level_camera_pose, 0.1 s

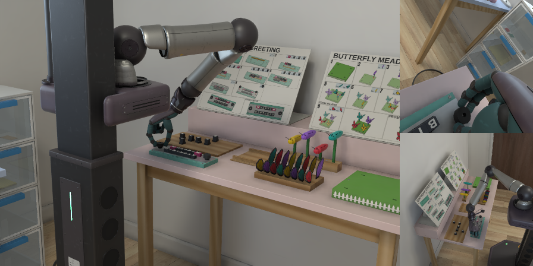R -136 553 1836, 0 100 1, -99 0 11, 22, tips 15 26 124, 24 63 125, 7 62 125, -10 40 66, -21 39 60. Base. Camera 589, 0 27 96, 100 -2 0
R466638709500600501401500511022t500500500i500500500m500500500r500500500l500500500 B500500500

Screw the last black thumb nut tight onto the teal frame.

R466638709500600501416500555004t501511498i499496499m499495498r500500498l501500498
